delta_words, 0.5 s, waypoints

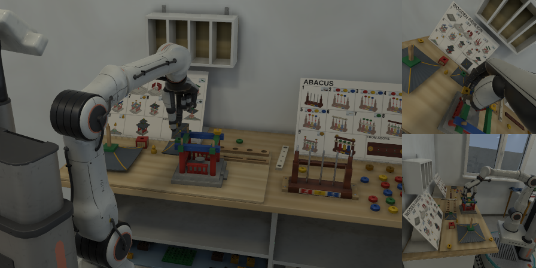R -88 565 1425, 0 100 2, 9 -2 100, 21, tips 21 46 177, 34 88 178, 9 88 178, -14 60 79, -31 59 72. Base. Camera 751, 0 39 92, 100 -1 0

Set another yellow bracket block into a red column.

R right 107 up 20 near 82 cw 3 close 14t501513496i499495499m500494498r500500500l501500501
